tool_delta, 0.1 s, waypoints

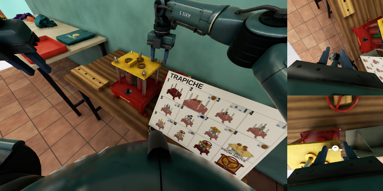R 74 270 476, 0 100 0, 87 0 -49, 52. L -307 177 261, -6 96 26, 97 -1 24, 34. Base. Head 6 48. Camera 532, 0 74 67, 100 0 0

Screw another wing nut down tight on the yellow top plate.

R500500499499500445500 L500500500 B501500500 E501500
